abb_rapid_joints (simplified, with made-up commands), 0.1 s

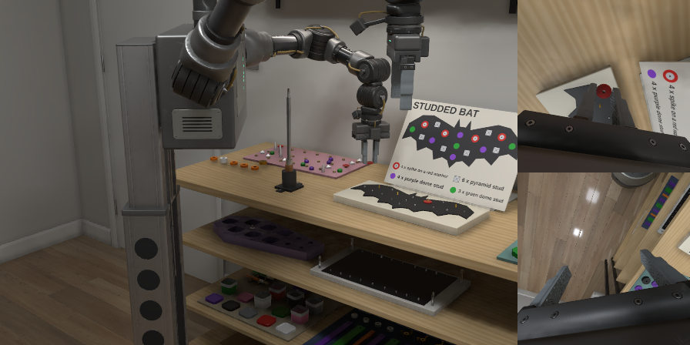R joints -27 142 34 98 -77 43 131, 477 -416 450, 0 0 -100, 0 100 0, 110. L joints 91 48 -109 97 -72 -2 63, 509 376 101, 0 0 -100, 97 25 0, 23. Torso joints 782. Base. Camera 286 -1647 679, -6 95 -29, 100 6 -2
T_ROB_R: MoveAbsJ [-26.9,142.1,34.1,97.8,-77.2,43.4,130.8], v10, fine, tool0;
T_ROB_R: g_MoveTo 110.0;
T_ROB_L: MoveAbsJ [90.8,48.2,-108.8,97.2,-72.2,-1.7,62.9], v10, fine, tool0;
T_ROB_L: g_MoveTo 23.1;
Set_torso [781.6];
Set_base [0.0,0.0,0.0];

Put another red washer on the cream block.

T_ROB_R: MoveAbsJ [-26.8,142.1,34.1,97.7,-77.2,43.5,130.7], v10, fine, tool0;
T_ROB_L: MoveAbsJ [90.4,40.4,-108.1,92.9,-72.3,-0.6,66.6], v400, fine, tool0;
T_ROB_L: g_MoveTo 18.2;
